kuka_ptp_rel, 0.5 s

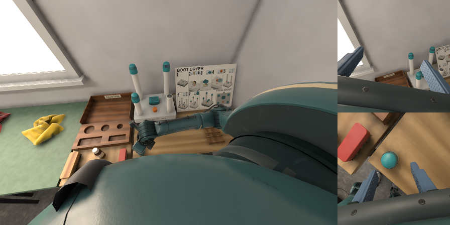R joints 36 30 -73 116 31 -84 -134, 362 -51 867, 26 15 -95, 50 -87 0, 62. L joints 69 39 -12 133 -115 88 10, 423 144 1417, 80 -57 -18, -59 -71 -38, 110. Torso joints 493. Base. Head -32 50. Camera 94 -40 1416, 54 -33 -77, -52 -85 0

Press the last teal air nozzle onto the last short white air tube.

R: PTP_REL {A1 -0.77, A2 -0.35, A3 -1.02, A4 -0.70, A5 -1.26, A6 1.07, A7 0.11}
